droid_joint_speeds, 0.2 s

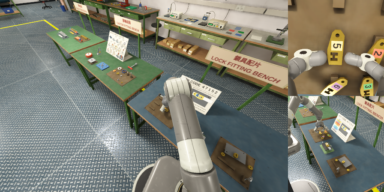R joints -42 61 -19 83 14 47 13, 606 305 28, 0 0 -100, 97 -23 0, 29, tips 0 -28 158, 30 125 156, 0 25 160, -30 125 157. Torso joints 929. Base. Camera 6 196 902, 55 33 -77, 51 -86 0

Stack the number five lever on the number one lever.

[0.01, 0.02, 0.01, 0.00, 0.01, -0.03, 0.00, 0.81, 0.000, 0.000, 0.000, 0.000, 0.000, 0.000, 0.000, 0.000, 0.000, 0.000, 0.000, 0.000, 0.000, 0.000, 0.000, 0.00]
